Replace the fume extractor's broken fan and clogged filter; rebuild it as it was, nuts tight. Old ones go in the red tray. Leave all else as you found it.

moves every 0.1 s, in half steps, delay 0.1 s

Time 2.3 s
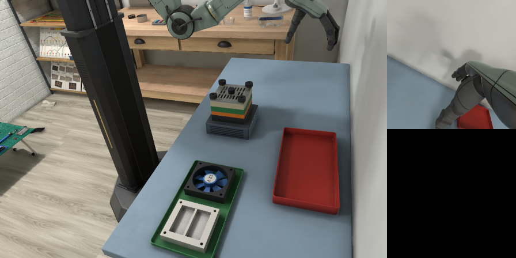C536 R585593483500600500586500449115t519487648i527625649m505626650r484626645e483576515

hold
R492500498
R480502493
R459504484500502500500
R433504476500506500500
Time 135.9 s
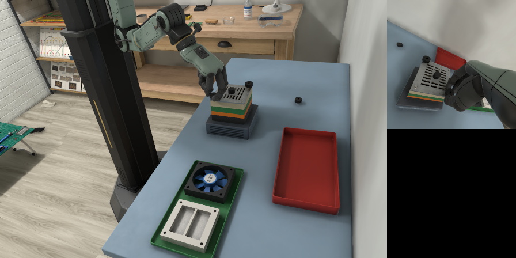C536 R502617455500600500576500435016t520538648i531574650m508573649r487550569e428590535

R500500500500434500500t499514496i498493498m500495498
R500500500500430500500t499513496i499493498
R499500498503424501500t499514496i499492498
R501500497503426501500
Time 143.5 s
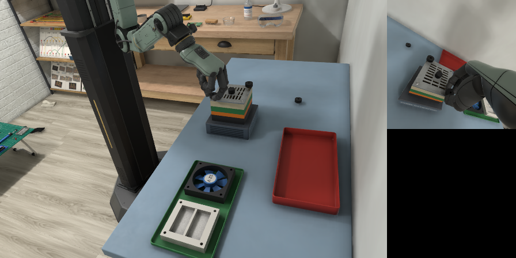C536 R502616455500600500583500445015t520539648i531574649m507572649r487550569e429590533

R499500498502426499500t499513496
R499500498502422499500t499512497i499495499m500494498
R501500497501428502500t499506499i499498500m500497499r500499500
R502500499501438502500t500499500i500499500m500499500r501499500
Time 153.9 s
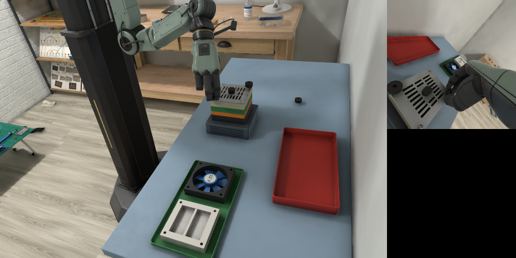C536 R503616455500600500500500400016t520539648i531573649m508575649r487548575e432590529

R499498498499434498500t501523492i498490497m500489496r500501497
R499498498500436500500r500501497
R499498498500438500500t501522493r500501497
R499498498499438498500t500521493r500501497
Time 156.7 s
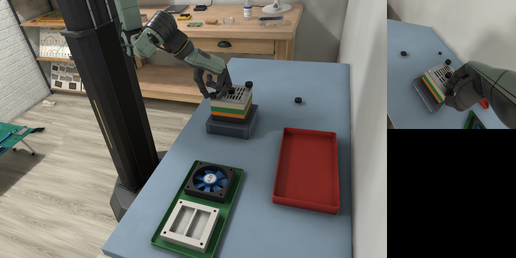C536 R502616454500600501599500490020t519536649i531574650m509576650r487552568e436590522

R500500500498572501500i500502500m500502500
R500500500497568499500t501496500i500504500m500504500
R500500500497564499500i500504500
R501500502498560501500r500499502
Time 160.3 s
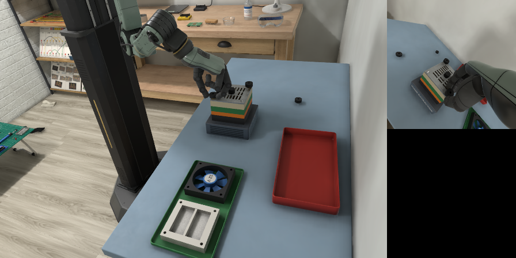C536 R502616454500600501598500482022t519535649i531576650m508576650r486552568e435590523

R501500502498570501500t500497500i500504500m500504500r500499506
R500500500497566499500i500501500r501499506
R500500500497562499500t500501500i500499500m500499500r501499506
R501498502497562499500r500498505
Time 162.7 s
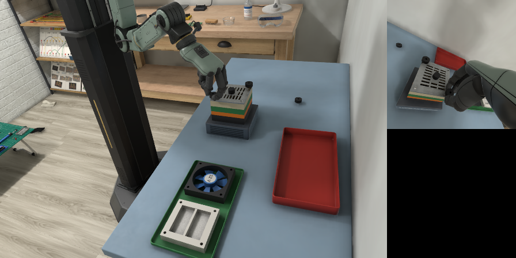C536 R502616455500600500575500434016t519538648i531574650m508573650r487550569e428590535

R500500500500434500500t501515496i499492498m500494498
R500500500500430500500t501513497i499493498m500495498
R500500500501424502500
R500500500501424502500t501510497i499495498m500496498
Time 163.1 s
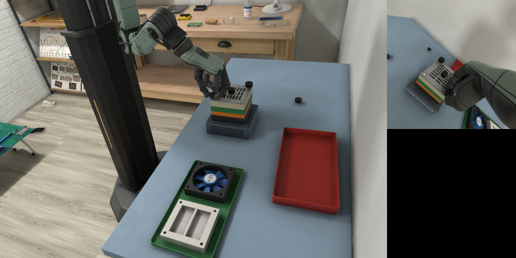C536 R502616454500600499598500480017t519538649i531574650m508574650r487552568e433590528

R500500500503432501500t500503499i500498499m500499499
R500498500502450499500t500500499i500501500m500501500
R500498500500492500500t500499500
R500500500501534502500i500501500m500501500
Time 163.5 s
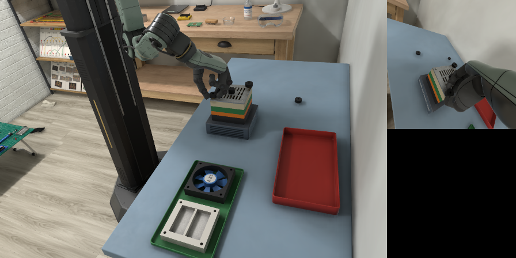C536 R502616454501600500597499523019t519536648i531575650m508575650r487552568e439589515

R499500503501564502500i500501500m500501500
R499500503500578500500t500498500i500503500m500503500
R499500503499580498500t500496500i500505500m500506500r500498503
R500500500497574499500r500499506
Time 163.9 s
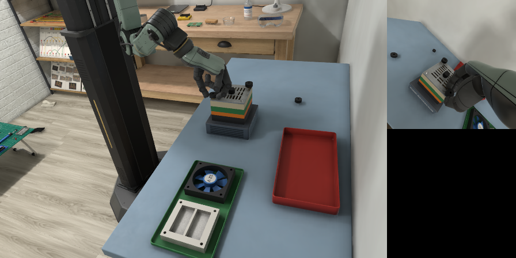C536 R502616455500600501597501475024t519535649i531577650m508577650r487552568e435590525

R500498500497568499500m500502500r500499506
R500498500497564499500r500499506
R501500502498562501500t501500500r500498505
R501500502498562501500r500498504
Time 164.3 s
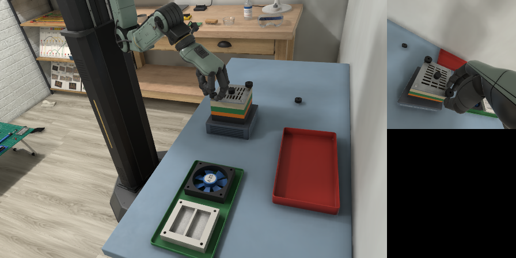C536 R502616455500600501573501431030t519532649i531581650m508581650r487550576e428590534

R502498499497562499500r500499503
R502498499499562498500
R500500500500562500500
R502500499499564503500
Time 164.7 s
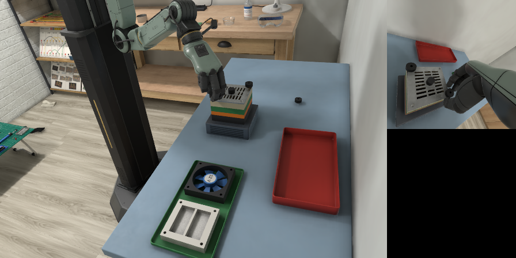C536 R502616455501600500533500406030t520532649i531581650m508581650r487548580e426590534

R503500501499570503500
R503500501500570500500t500502500i499497500m500497500
R502500499500558500500t500505500i499495500m500495500
R500500500501542502500i500495500m500495500
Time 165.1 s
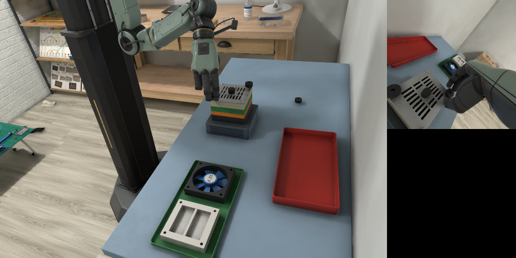C536 R503616455501600499482500402027t520533649i531579650m508579650r487548580e433590528

R500500500501520502500t500504500i500495500m500495500
Rt500501500i500499500m500499500
R500500500501500502500t501508497i499496498m500496498r500500499
Rt502520494i499491497m499491496r500500496
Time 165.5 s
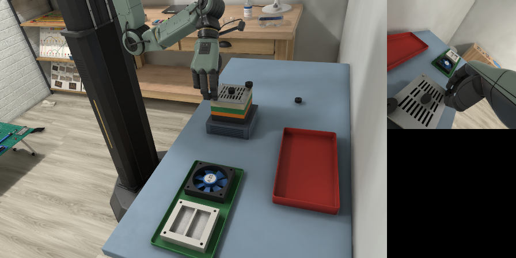C536 R503616455501600499469500405019t520536649i531575650m508575650r487548580e438590525

Rt502525491i498487496m499489495
R500498500500492500500t503526491i498487496m499489495r500500496
R498498501500474500500i498487496m500488495r500500497
R497498499500456500500t503523492m500489496r500500497
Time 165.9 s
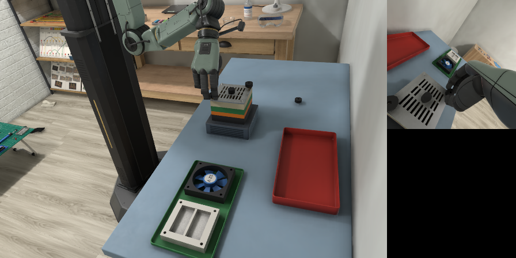C536 R503616455500600500474500403014t520540648i531573650m507573649r487548575e438590525

R499498498500440500500t501521493i498488496m500490496r500501497
R500500500500430500500t500518494i498490497m500493497r500501497
R500500500501430497500t499516495i498492497m500494497r500501497
R500500500501434497500t499514496i499493498m500495498r500501497
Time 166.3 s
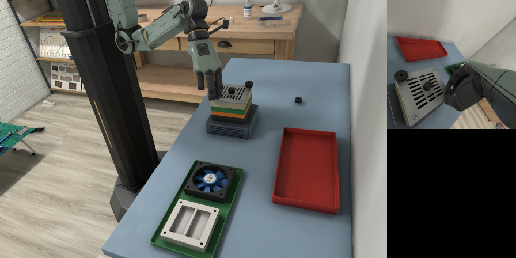C536 R503616455499600500520500402014t521539648i531573650m508572649r487549571e430590531

R500500500499438498500t499512496
R500498500499440498500i499494498m500495498r500501498
R500500500499440498500t500512497r500502499
R500500500500438500500
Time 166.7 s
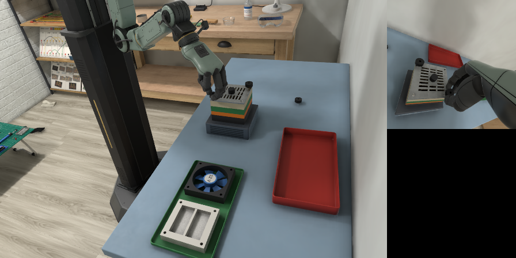C536 R503616455500600500563500422015t520539648i531573650m508573649r487551568e427590535

R500500500500436500500t500514496i499493498m500494498
R499500498500434500500
R499500498500432500500
R500500500502428499500t500512496i498494498m500495498
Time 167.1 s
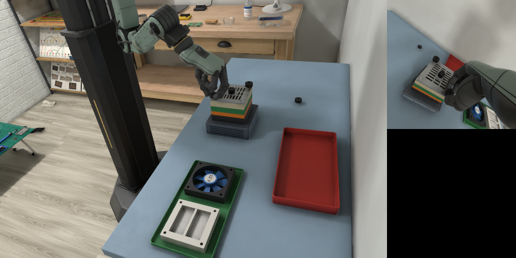C536 R502616455500600499592500462015t520539648i531573650m508573650r487552568e431590532

R500500500503422501500t500511497
R502500499501426502500t500505499i500497499m500498499
R502500499501438502500t501500500i501500500m500499500
R500500500501474502500t499500500m500501500
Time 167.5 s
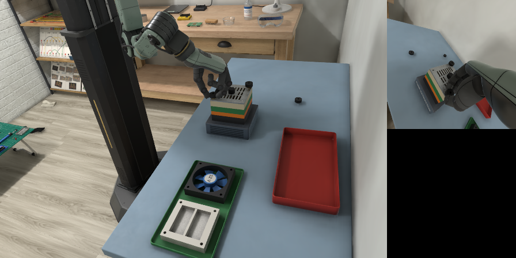C536 R502616454500600499599500516016t520538648i531574650m508573649r487552568e438589519

R498500501501520502500t499500500i500501500
R499500503500554500500t499500500i500501500m500502500
R499500503500574500500t500499500i500502500m500502500
R501500502500580500500t501496500i500505500m500506500r500499501
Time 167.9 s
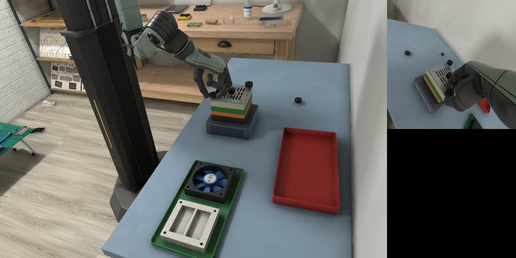C536 R502616454500600500600500496020t519536649i532575650m508575650r487552568e437590520

R501500502499576498500t501495500i499505500r500498505
R500500500497570499500t500497500i499503500r500499506
R500500500498568501500r500499507
R501500502498564501500r500499506
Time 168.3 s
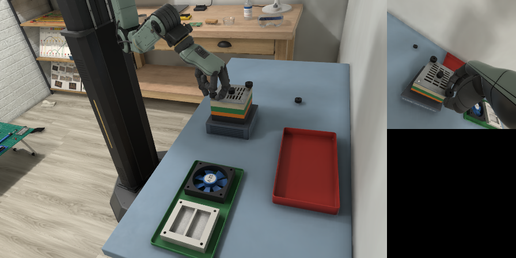C536 R502616455500600501583501444029t520532649i531580650m508581650r487550573e430590532

R501500502497562499500r500498505
R500500500497562499500r500499503
R500500500498562501500
R501500502500562500500r500500501
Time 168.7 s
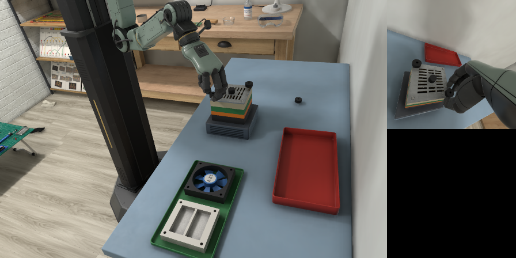C536 R502616455500600500547500412029t520532649i531580650m508581650r487548579e426590535

R503500501500564500500t500502500i500498500m500498500
R502500499501568502500t500505500i500495500m500495500
R502500499501570502500
R503500501499562503500t500505500i500495500m500495500
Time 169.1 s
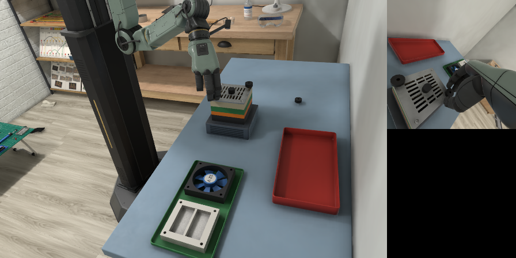C536 R503616455501600500498500400023t520535649i531577650m508577650r487548580e430590530

R503500501499544503500t500506498i500497499m500497499
R502500499501508502500t502520493i499491497m500492496r500500497
R500500500501470502500t504531488i498486495m499486493r500500496
R497498499500444500500t504528489
